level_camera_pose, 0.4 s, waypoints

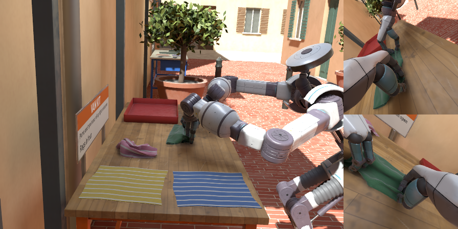R 142 591 1933, -5 100 0, -100 -5 7, 10, tips 23 48 149, 30 75 152, 6 83 153. L 128 589 1735, 0 100 3, 3 3 -100, 26, tips 22 -36 152, 30 -82 154, 6 -83 154. Base. Camera 1459, 1 26 97, 100 -4 0
R536648733495600500400495507010t500500500i500500500m500500500 L532647684500600503503503400026t500500500i500500500m500500500 B500500500

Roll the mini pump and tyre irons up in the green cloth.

R534648733495600500400495505000t500507499i500493499m500494499 L532647684500600503504503400000t502480495i500514497m500509498
